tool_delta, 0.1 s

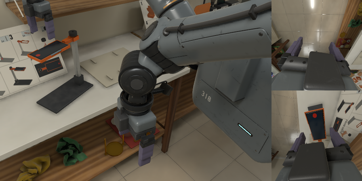R -343 416 879, 1 100 2, -85 0 53, 86. L 17 467 386, 0 100 0, -47 0 88, 94. Base. Camera 771, 3 62 79, 100 -5 0

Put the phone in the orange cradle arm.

R502500496 L500500500 B500500500
